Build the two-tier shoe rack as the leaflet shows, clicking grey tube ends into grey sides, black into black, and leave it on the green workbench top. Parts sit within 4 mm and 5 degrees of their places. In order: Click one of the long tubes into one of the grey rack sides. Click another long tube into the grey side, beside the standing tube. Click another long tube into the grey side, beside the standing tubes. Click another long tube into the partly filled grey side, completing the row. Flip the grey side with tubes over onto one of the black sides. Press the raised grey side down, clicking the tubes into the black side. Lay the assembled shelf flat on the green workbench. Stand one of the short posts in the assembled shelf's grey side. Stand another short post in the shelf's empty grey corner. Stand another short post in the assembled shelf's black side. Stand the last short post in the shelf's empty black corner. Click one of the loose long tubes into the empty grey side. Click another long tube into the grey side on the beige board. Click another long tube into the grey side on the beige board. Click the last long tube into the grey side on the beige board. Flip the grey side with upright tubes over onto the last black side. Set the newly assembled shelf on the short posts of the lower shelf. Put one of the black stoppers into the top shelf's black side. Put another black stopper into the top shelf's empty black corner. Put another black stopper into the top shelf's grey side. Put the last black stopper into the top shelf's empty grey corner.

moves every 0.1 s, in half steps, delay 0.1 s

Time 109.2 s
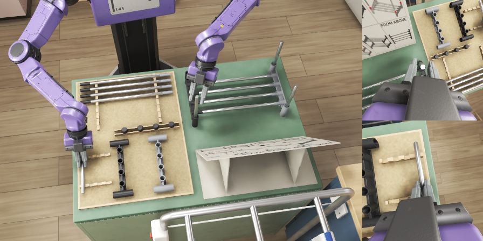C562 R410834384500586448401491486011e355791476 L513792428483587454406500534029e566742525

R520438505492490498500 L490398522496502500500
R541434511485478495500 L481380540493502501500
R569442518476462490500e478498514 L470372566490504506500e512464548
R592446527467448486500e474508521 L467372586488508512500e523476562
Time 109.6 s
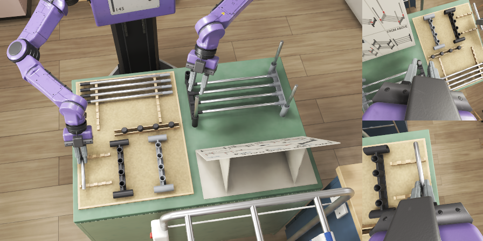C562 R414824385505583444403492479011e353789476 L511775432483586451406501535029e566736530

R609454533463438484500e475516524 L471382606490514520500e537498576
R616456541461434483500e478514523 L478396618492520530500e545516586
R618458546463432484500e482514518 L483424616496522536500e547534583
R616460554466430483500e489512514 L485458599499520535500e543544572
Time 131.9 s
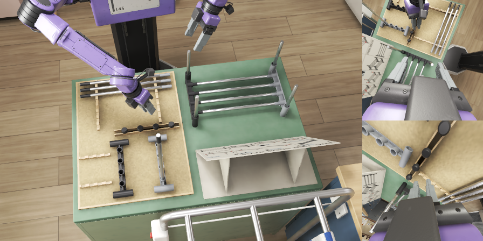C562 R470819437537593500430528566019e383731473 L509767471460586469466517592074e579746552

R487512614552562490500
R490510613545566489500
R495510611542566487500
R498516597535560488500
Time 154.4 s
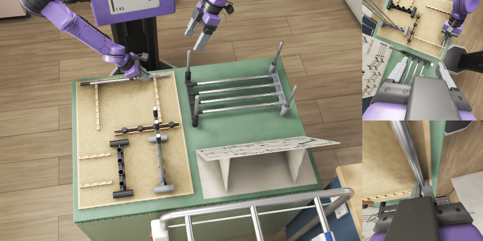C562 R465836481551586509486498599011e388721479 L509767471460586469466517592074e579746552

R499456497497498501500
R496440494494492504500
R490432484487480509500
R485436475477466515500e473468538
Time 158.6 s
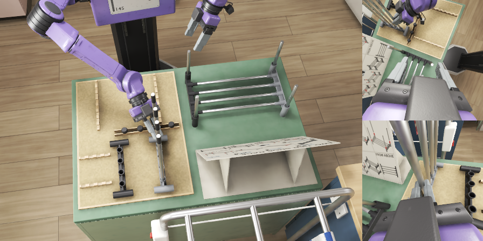C562 R480813401546551428416500446011e391737469 L509767471460586469466517592074e579746552

R500528500
R500532500
R501532498
R501530498
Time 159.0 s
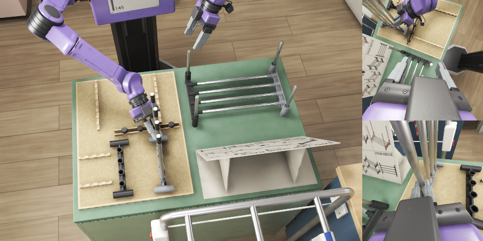C562 R480814402546549426415500447012e391739468 L509766472460586469466518592074e579746552

R501518498
R501506498
R501502498e511480510
Re508486506
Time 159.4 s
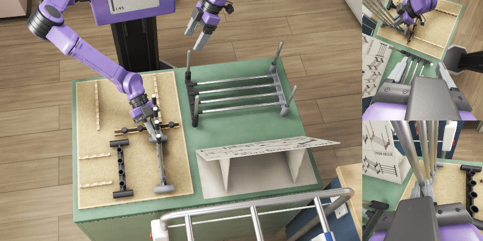C562 R480814401546550427416500446011e391738468 L509767471460586469466517592074e579746552

hold
hold
hold
R499502502504500502512
hold
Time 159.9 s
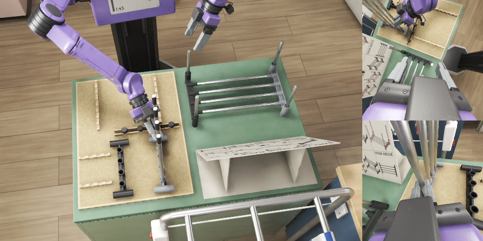C562 R480814401546550427416500446011e392738469 L509767471460586469466517592074e579746552

hold
hold
R497498501
R492496512
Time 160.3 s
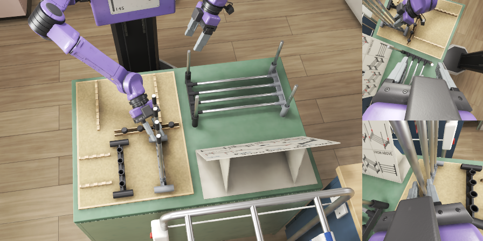C562 R480814402546552428416500446023e392737469 L509767471460586469466517592074e579746552

R483494525
R472490544496500498500
R466488552492500494500
R476486540480504486500
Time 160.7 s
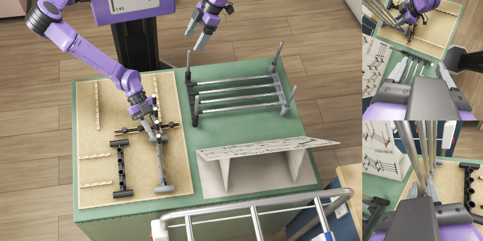C562 R477813406546551427416500446023e386736470 L509767471460586469466517592074e579746552

R490482515468510480506
R509476491456524476500
R519466478450536476500
R522456482451548478500
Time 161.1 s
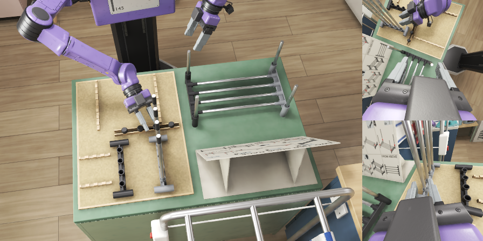C562 R475809409544531416412500453029e385745466 L509767471460586469466517592074e579746552

R517450493454552484500
R510456503465548490500
R506468505476536495500
R503482504487522498500
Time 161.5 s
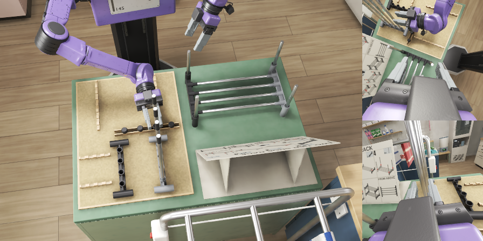C562 R478802407520506402402500480029e396756464 L509767471460586469466517592074e579746552

hold
hold
hold
hold
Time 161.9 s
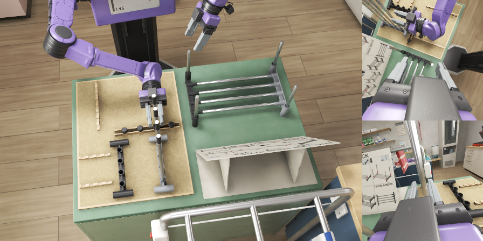C562 R478800408514502401401500486029e398757463 L509767471460586469466517592074e579746552

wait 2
R502500487
R502500472498500499500
R507498444
R511498423498500499500
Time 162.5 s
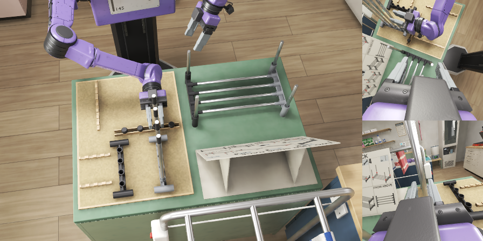C562 R479800404513501401401500487029e399757464 L509767471460586469466517592074e579746552

R513498409498500499500
R511498408498500499500
R510498425
R507498445
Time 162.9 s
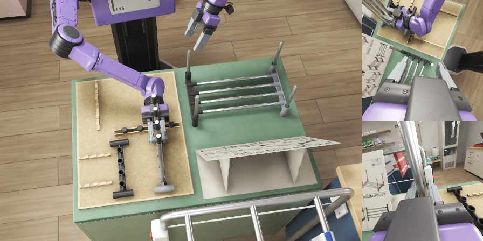C562 R481800388513500401401500487029e404758464 L509767471460586469466517592074e579746552

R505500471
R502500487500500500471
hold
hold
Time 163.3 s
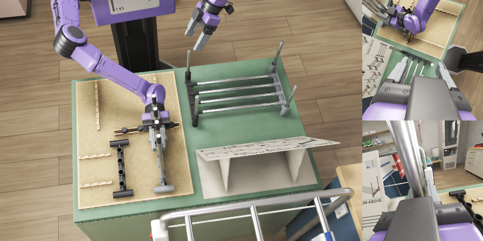C562 R482800384513500401401500487016e406758465 L509767471460586469466517592074e579746552

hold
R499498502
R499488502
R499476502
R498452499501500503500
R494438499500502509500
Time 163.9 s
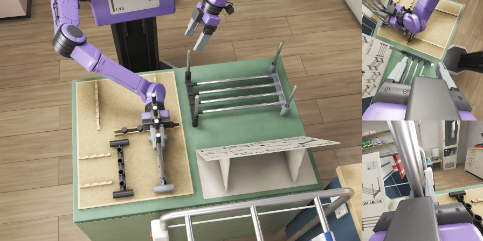C562 R482797385513500401401500487016e405756465 L509767471460586469466517592074e579746552

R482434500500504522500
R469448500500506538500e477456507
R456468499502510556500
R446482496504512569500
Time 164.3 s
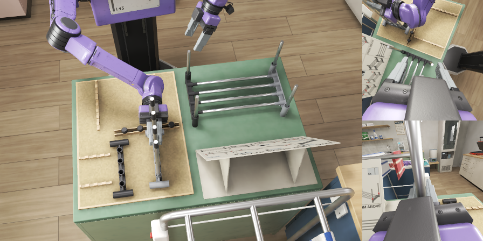C562 R477787385510502401402481490020e402748466 L509767471460586469466517592074e579746552

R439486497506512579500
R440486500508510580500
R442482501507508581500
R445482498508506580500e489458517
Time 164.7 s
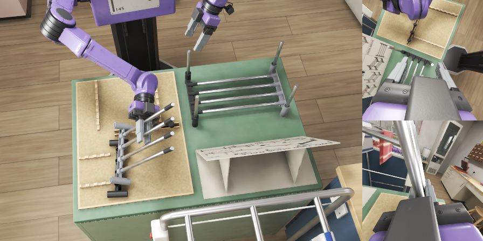C562 R467785384501509400421439494016e400739469 L509767471460586469466517592074e579746552

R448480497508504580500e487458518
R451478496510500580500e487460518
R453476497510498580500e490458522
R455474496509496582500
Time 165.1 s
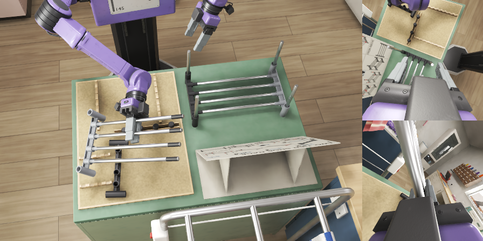C562 R458782383495513401459409490016e397732472 L509767471460586469466517592074e579746552

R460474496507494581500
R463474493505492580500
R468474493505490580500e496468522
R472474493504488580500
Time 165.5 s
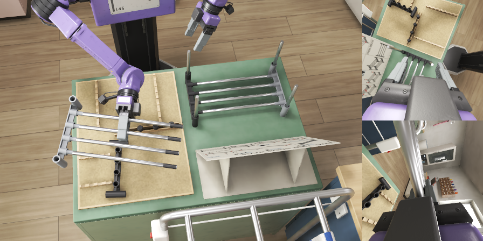C562 R452778382493513401507401486016e397725476 L509767471460586469466517592074e579746552

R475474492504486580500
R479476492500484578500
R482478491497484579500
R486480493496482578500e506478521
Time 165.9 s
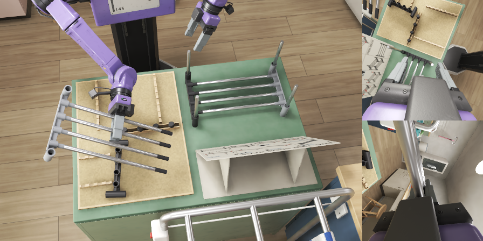C562 R448774381497511401553416489016e397720480 L509767471460586469466517592074e579746552

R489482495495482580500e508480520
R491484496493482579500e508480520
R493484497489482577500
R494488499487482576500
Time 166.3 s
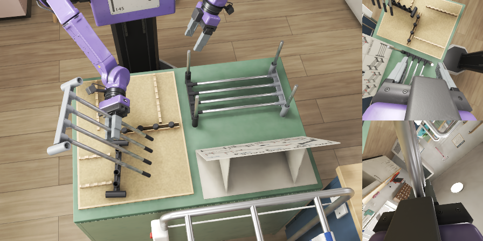C562 R446771380503507400587450500016e399717484 L509767471460586469466517592074e579746552

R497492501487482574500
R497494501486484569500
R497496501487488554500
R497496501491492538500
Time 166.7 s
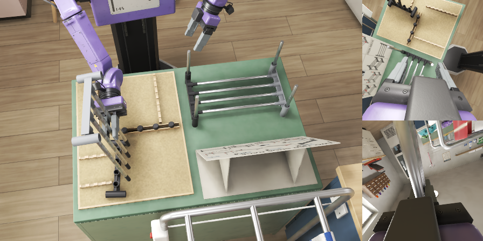C562 R446770380512501401599490512016e403715487 L509767471460586469466517592074e579746552

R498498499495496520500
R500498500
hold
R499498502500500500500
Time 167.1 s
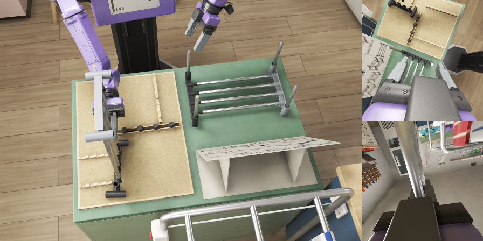C562 R446770380514500401599499514016e404714488 L509767471460586469466517592074e579746552

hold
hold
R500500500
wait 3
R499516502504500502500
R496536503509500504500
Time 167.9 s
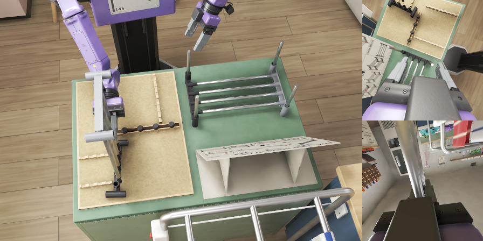C562 R446770380514501401599499514016e404715487 L509767471460586469466517592074e579746552

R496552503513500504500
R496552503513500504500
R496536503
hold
